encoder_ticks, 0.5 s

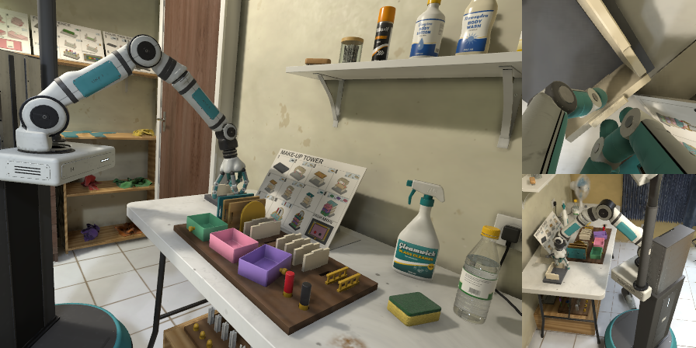R joints -33 44 89 -11 34 93, 624 333 814, 25 3 -97, 60 -79 13, 19, tips 0 -16 147, -20 7 93, 11 14 147, -11 15 146, -91 -30 142. Torso joints 611. Base. Camera 731 -902 1153, -1 98 -20, 99 3 10
1674,2545,3065,1920,2434,3109,19,0,-16,147,-20,7,93,11,14,147,-11,15,146,-91,-30,142,611,0,0,2048

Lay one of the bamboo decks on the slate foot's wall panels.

1727,2506,3030,1946,2583,3009,19,0,-16,146,-20,7,93,11,14,147,-11,14,146,-97,-32,140,611,0,0,2048
